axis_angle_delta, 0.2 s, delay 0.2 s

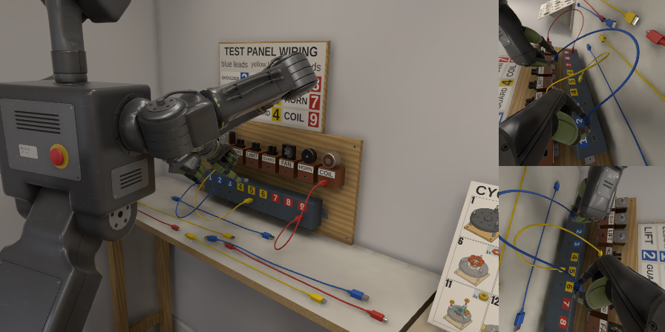R 429 -175 160, 40 -58 -71, 82 57 -1, 4, tips 14 34 125, 16 59 126, 7 45 63, -10 43 56, -22 42 51. L 505 3 106, 69 -8 -72, 8 100 -3, 4, tips 15 -33 124, 17 -58 126, 7 -45 63, -10 -43 56, -22 -42 51. Base. Camera -579 -670 509, 88 40 -27, 42 -91 1

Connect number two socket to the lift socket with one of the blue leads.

right position: 1.1 2.2 0.8; rotation: 0.02 0.01 1.00 12.8; gripper: 0.0; thumb: 0.2 1.6 -0.5; index: 0.2 -1.6 -0.5; middle: 0.0 -0.1 0.0; ring: 0.0 0.0 -0.1; little: 0.1 -0.1 0.0
left position: 2.4 -2.2 -2.8; rotation: -0.05 0.02 -1.00 13.3; gripper: 0.0; thumb: 0.2 -1.6 -0.5; index: 0.2 1.6 -0.7; ring: 0.0 0.0 0.0; little: 0.0 0.0 0.0
